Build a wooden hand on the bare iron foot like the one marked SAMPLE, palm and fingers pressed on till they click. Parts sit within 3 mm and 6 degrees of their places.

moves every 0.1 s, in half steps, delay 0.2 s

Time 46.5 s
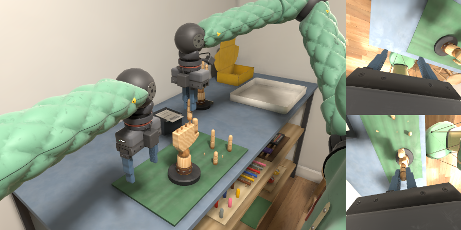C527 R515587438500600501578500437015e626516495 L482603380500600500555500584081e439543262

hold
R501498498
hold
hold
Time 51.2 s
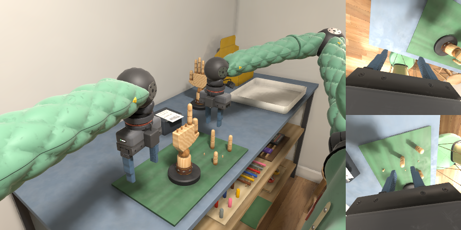C527 R541621473499600500577500436038e660552511 L482602380500600500555500584081e439543262

R500504497
hold
hold
hold
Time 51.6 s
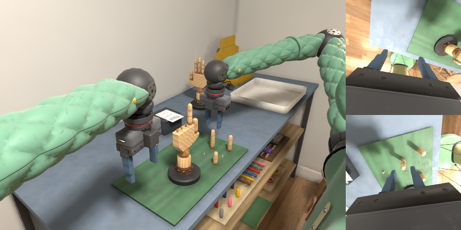C527 R541623473500600500577500436038e660553512 L482603380500600500555500584081e439543262

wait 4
R500496497
hold
hold
hold
R502512497
R502530497
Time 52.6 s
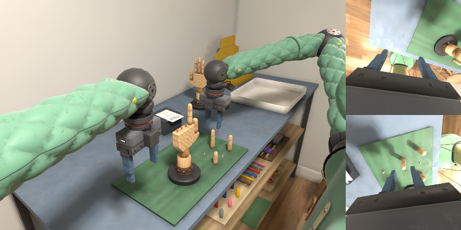C527 R541623473500600500577500436038e660553512 L482602380500600500555500584081e439543262

R501548498
R501556498e480516511
R500546497e480514511
R501532496e483508507
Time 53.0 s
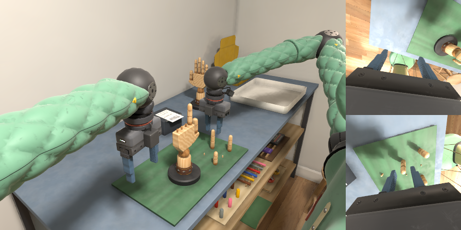C527 R541630473500600500577500436038e659554513 L482602380500600500555500584081e439543262

R501514496
hold
hold
R501496498500500500462
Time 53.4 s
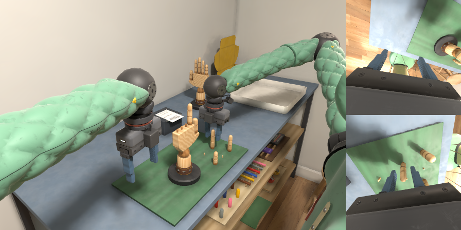C527 R541637473500600500577500436038e658557514 L482603380500600500555500584081e439543262

hold
hold
hold
hold
hold
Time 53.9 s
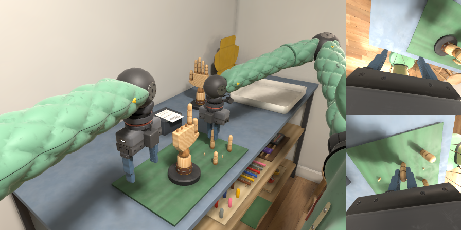C527 R541637473500600500577500436015e658557514 L482602380500600500555500584081e439543262

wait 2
R501476498
R497454498
R486432492
R472418488e468452490
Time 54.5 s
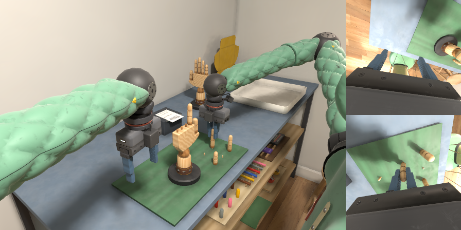C527 R541634473500600500577500436015e658556514 L482603380500600500555500584081e439543262

R455410481e448440488
R441408473e433430485
R436412465e424426479
R433412460e421428476
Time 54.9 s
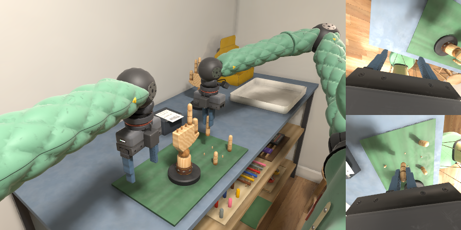C527 R534618471500600500577500436015e654548511 L482602380500600500555500584081e439543262

R433416456502500501500e419432473
R435420450e419434470
R436422441e418436467
R438424435e418440464
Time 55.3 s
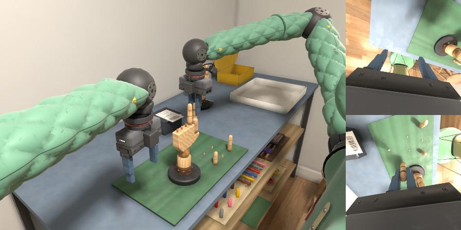C527 R520601463500600501577500436015e640533506 L482603380500600500555500584081e439543262

R447432426e424444462
R460440421e434450461
R481452419e448458466
R502468423
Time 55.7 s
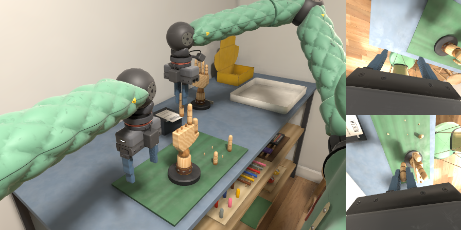C527 R508586449500600501577501436015e626519498 L482603380500600500555500584081e439543262

R523492443
R534508463
R530516482
R516514494
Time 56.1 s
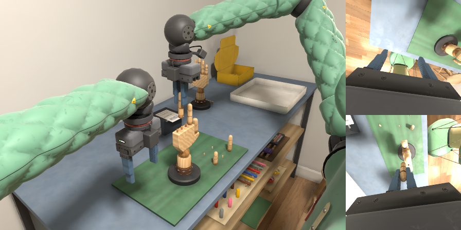C527 R509582435499600501577501436015e621511492 L482602380500600500555500584081e439543262

R506508499
R503504500
hold
R503500500
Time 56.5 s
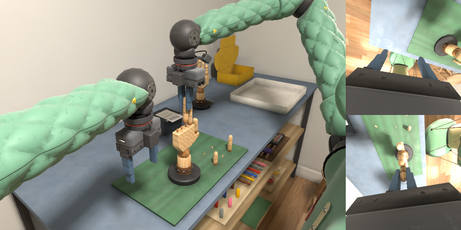C527 R511585434500600501577501436015e622512493 L482603380500600500555500584081e439543262

hold
R501500498
hold
hold
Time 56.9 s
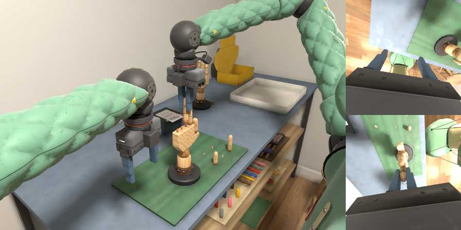C527 R512585434500600501577501436015e622512493 L482602380500600500555500584081e439543262

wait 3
R504496501
hold
R503498500
hold
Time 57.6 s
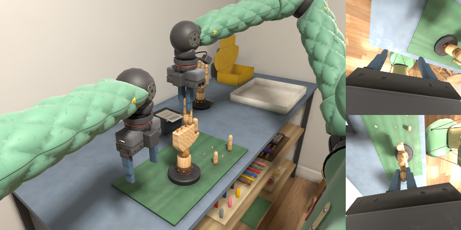C527 R512585434500600501577501436015e622512493 L482603380500600500555500584081e439543262

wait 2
R502500497
R502504497
R501506498
R503508500
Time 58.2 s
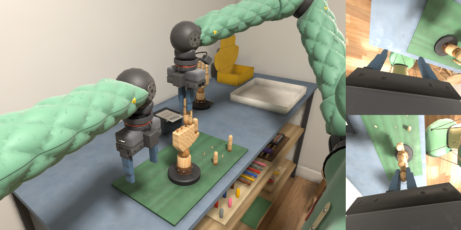C527 R512586434500600501577501436015e622512493 L482602380500600500555500584081e439543262

R503512500
R503514500e484514509
R501516498
R503514500
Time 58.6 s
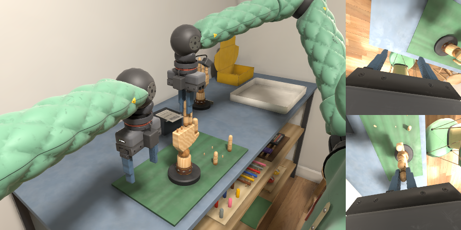C527 R512588434499600501577501436015e622513493 L482603380500600500555500584081e439543262

R503516500
R503518500
R503516500
R503506500
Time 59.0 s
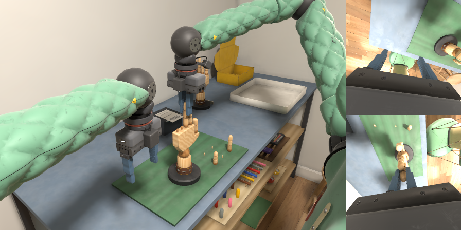C527 R512589434499600501577501436015e622514494 L482602380500600500555500584081e439543262

R503494500
R503492500
hold
R504492498
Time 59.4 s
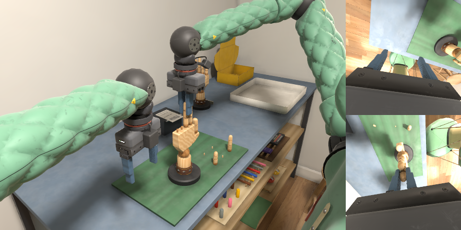C527 R512589434500600500577500436015e622514494 L482603380500600500555500584081e439544262

hold
R504492498501500498517
hold
hold
